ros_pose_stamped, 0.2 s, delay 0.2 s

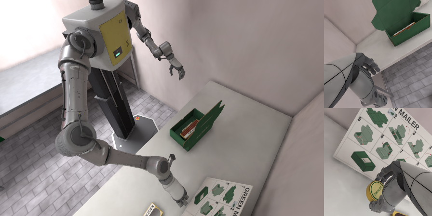R 641 -503 872, 2 -1 -100, 90 -43 2, 51, tips 13 14 134, 25 81 135, 7 82 135, -12 75 131. L 371 272 961, 0 0 -100, -97 26 0, 69, tips 12 -8 134, 25 -93 135, 7 -94 136, -11 -94 131. Base. Camera 655 -650 1723, -27 58 -77, 93 37 -5
right_pose: {position: {x: 0.6406, y: -0.5029, z: 0.8718}, orientation: {x: 0.847, y: 0.532, z: 0.004, w: 0.008}}
right_gripper: {position: 0.0511}
right_thumb: {thumb_x: 0.0126, thumb_y: 0.0142, thumb_z: 0.1339}
right_index: {index_x: 0.0254, index_y: 0.0809, index_z: 0.1353}
right_middle: {middle_x: 0.0067, middle_y: 0.0820, middle_z: 0.1353}
right_ring: {ring_x: -0.0117, ring_y: 0.0749, ring_z: 0.1315}
left_pose: {position: {x: 0.3713, y: 0.2720, z: 0.9613}, orientation: {x: 0.609, y: -0.793, z: -0.002, w: 0.001}}
left_gripper: {position: 0.0690}
left_thumb: {thumb_x: 0.0117, thumb_y: -0.0083, thumb_z: 0.1337}
left_index: {index_x: 0.0246, index_y: -0.0931, index_z: 0.1352}
left_middle: {middle_x: 0.0066, middle_y: -0.0938, middle_z: 0.1357}
left_ring: {ring_x: -0.0115, ring_y: -0.0943, ring_z: 0.1312}
base: {forward: 0.0000, left: 0.0000, turn_left: 0.000}

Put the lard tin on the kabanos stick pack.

right_pose: {position: {x: 0.6057, y: -0.4628, z: 0.9358}, orientation: {x: 0.846, y: 0.533, z: 0.003, w: 0.006}}
right_gripper: {position: 0.0367}
right_thumb: {thumb_x: 0.0134, thumb_y: 0.0263, thumb_z: 0.1326}
right_index: {index_x: 0.0244, index_y: 0.0749, index_z: 0.1345}
right_middle: {middle_x: 0.0066, middle_y: 0.0770, middle_z: 0.1343}
left_pose: {position: {x: 0.3714, y: 0.2722, z: 0.9613}, orientation: {x: 0.609, y: -0.793, z: -0.001, w: 0.001}}
left_gripper: {position: 0.0694}
left_thumb: {thumb_x: 0.0117, thumb_y: -0.0077, thumb_z: 0.1337}
left_index: {index_x: 0.0246, index_y: -0.0925, index_z: 0.1349}
left_middle: {middle_x: 0.0066, middle_y: -0.0939, middle_z: 0.1357}
left_ring: {ring_x: -0.0115, ring_y: -0.0947, ring_z: 0.1312}
base: {forward: 0.0000, left: 0.0001, turn_left: 0.000}
